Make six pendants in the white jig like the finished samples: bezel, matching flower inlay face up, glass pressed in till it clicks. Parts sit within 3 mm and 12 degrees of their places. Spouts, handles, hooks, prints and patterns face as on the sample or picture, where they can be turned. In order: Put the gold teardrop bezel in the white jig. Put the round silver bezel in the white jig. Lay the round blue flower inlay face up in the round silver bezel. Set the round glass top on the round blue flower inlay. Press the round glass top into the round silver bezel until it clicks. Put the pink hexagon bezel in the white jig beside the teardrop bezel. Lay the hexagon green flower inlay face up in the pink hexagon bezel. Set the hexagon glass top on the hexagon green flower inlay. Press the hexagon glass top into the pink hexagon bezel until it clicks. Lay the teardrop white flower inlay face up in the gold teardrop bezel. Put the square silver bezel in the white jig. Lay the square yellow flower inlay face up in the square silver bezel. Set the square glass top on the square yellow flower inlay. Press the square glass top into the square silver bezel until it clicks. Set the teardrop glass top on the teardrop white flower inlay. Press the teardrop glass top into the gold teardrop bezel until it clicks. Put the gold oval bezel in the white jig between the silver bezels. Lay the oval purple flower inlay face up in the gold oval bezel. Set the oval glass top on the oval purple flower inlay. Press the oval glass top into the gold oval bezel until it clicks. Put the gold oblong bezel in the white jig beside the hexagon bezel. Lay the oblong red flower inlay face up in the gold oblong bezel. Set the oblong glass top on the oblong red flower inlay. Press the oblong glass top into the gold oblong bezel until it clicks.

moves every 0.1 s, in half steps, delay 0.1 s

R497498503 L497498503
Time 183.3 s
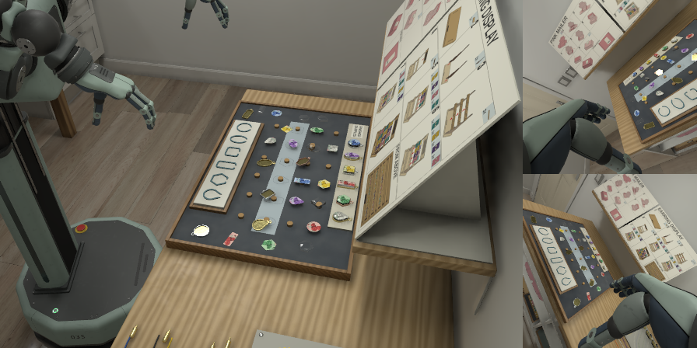C541 R433624434499600500600501504081t513490603i518589604m503590605r489590602e386556486 L460626542500600500400500495080t513510603i518411604m503411605r489410602e382557583

Rm500499500
Ri498500500m500484499r500491501
Ri496500500m500463488r500464495
R498498501i496500500m501453468r502446473 L498500501
Ri497500500m502464463r502457456
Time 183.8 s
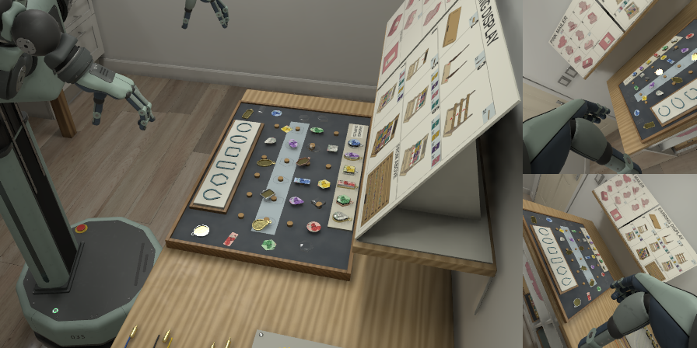C541 R433624434499600500600501504068t513490603i514589604m504553593r489554596e386556486 L460626542500600500400500495080t513510603i518411604m503411605r489410602e382557583

Rm501484473r502480460
Rm501496488
Rm500499494
Rm500500496r500500498
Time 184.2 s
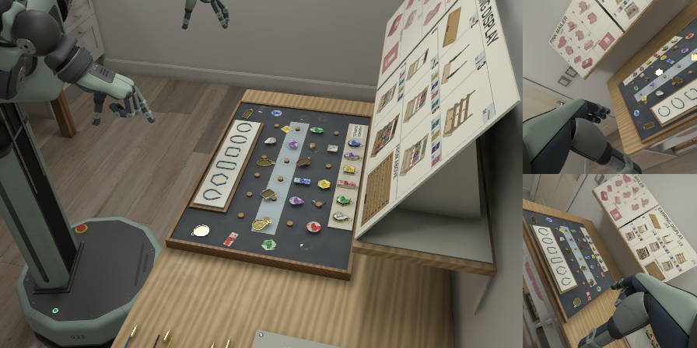C541 R433624434499600500600501504061t513489603i513589604m505537565r491534557e386556486 L460626542500600500400500495080t513510603i518411604m503411605r489410602e383557583

Rm500500497r500500499 Lm500501500
Li498500500m500516499r500509501
Li496500500m500537488r500536496
Li496500500m501547468r502554473
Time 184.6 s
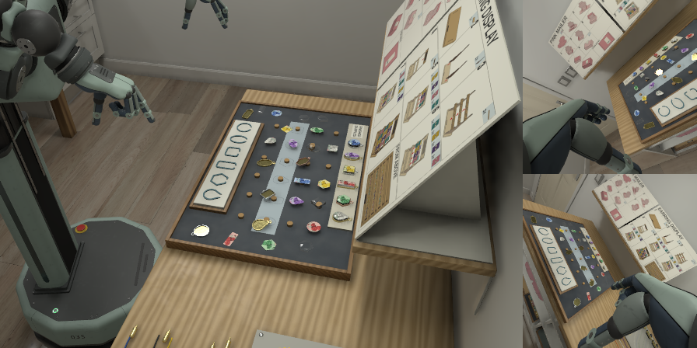C541 R433624434499600500600501504061t513489603i513589604m505537562r491534556e386556486 L460626542500600500400500495078t513510603i516411604m503428603r489423603e383557583

Li497500500m502536463r502544457
Lm501516473r502521462
Lm501504488
Lm500501494
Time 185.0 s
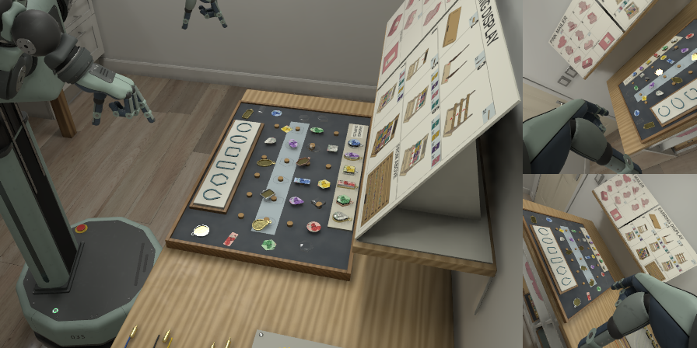C541 R433624434499600500600501504061t513489603i513589604m505537562r491534556e386556486 L460626542500600500400500495060t513511603i513411604m505463567r491467560e383557583

Lm500500496r500500496
Re490496497 Lm500500497r500499496
Re471488492
Re457482489
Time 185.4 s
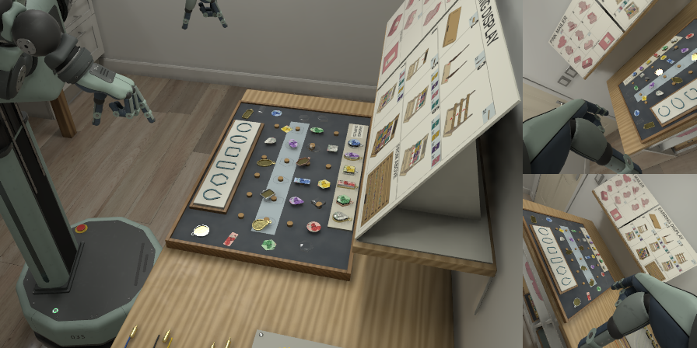C541 R433624434499600500600501504061t513489603i513589604m505537562r491534556e383555485 L461626542500600500400500495061t513511603i513411604m505463563r491466556e383557583

Re454482486
R497498510t500503501i500497501 L493498509t500497501i500503501
R503498523500498500500t500507501i500494501 L489500522500502500500t500493501i500506501
R511504549498496501500t500509499i500491498 L482504548500504500500t500491499i500509498
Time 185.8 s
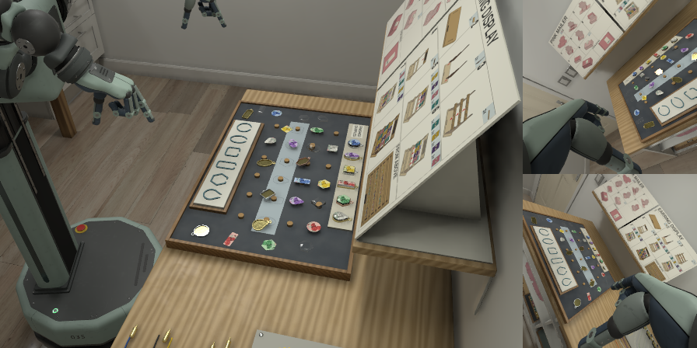C541 R433624435499600501600501504056t513492604i513586605m505537562r491534556e377553485 L459626543500600500400500495056t513508604i513414605m505463562r491466555e382557585

R518510583497492499500t500510494i500490493 L473510579500508500500t500490494i500510493
R523520607499490498500t500511489i500490489 L463518601498510501500t500489489i500510489
R523532618500490500500t500511488i500491489 L457530609498510501500t500489488i500509489e482510617
R520542606500490500500t500510491i500491493e501514558 L457542608500510500500t500490491i500509493e497532634
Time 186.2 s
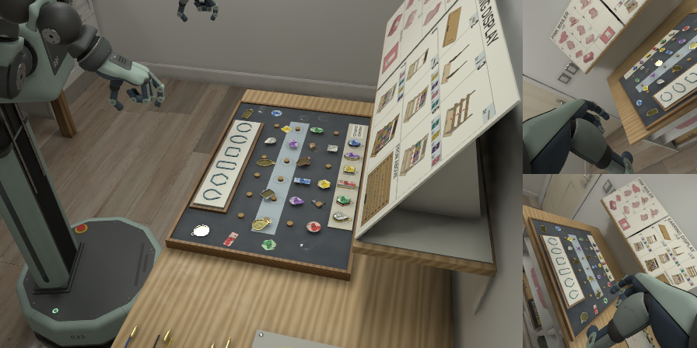C541 R438628455499600500599501511034t513507595i513571595m505537562r491534556e378555499 L453630562500600500400500501034t513493595i513429595m505463562r491466555e377556603

R513530566t500504499i500498500e497506529 L458556607500512500500t500496499i500502500e494542631
R505512524t500510499i501491498m500500498r500500498 L468548582t500490499i501509498m500500498r500500499e487534593
Rt500500499i500497499m501500500r500500499 L479524539500504500500t500496499i500503499m501500500r501500500
Rt500500498i500500498m500500501 Lt500500498i500500498m500500501
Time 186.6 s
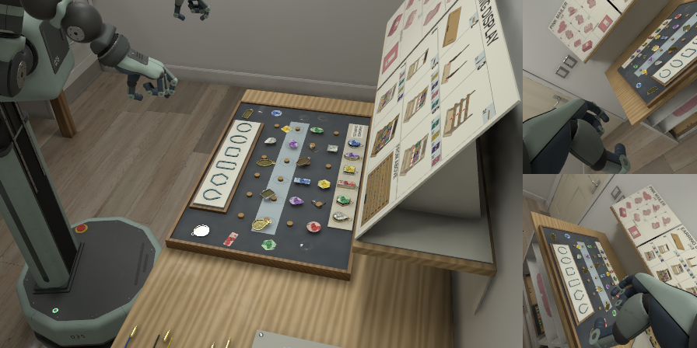C541 R440632464500600499599501513022t513515592i514563592m505537561r491534555e378556503 L447639579500600499400500507021t513484592i514437592m505463561r492466555e375563623

Rt501500499i500501500m500500501r500500501 L498498494t501501499i500499500m500500501r500500501
Rt500507498i501491497m500500499r500500499 Lt500495498i501509497m500500499r500500499
Rt500500499i500499500m500500499r500500501 Lt500501500i500501500m499500500r499500500
Rt500499500m500500501 Lt500501500m500500501
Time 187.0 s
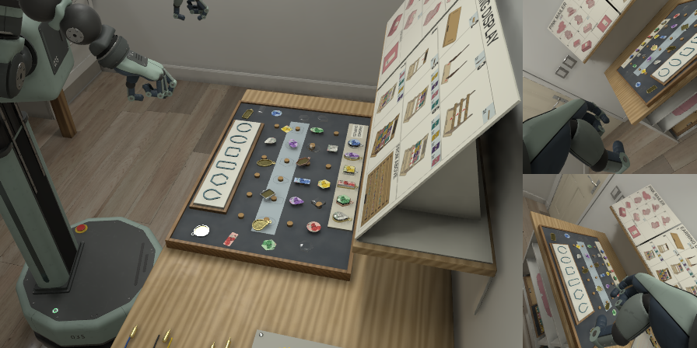C541 R441632463500600500599500513018t513517590i514559590m505537562r491534555e378556503 L447639578500600500400500508018t513483590i514441590m505463562r492466555e375563623

R496496501m500500501 L497498503m500500501r500500501
hold
R496498500
hold
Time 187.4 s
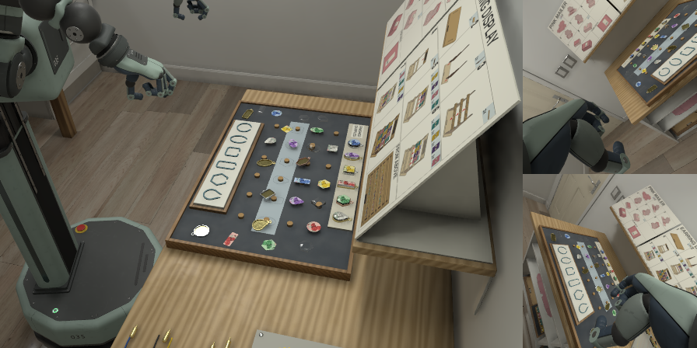C541 R440632464500600500599500513023t513515591i513564591m505537563r491534556e377556503 L447639579500600500400500508023t513485590i513436591m505463563r492466556e375563623

hold
hold
B506498495
L497498499 B515494488
B527490479
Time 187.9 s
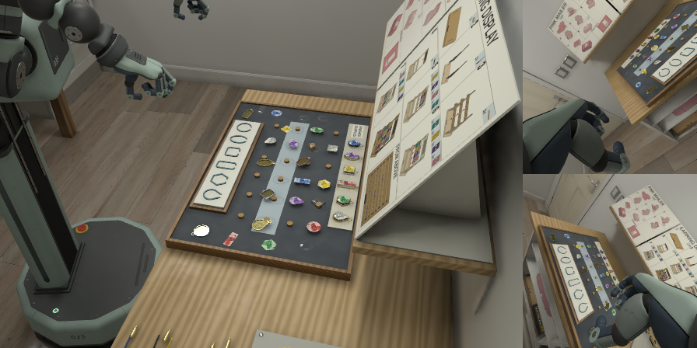C541 R440631462500600499599500512023t513515591i513564591m505537563r491534556e380556502 L449638577501600499400501509023t513485590i513436591m505463563r492466556e379563622

B536486471
B545482464
B551479459
B554478456
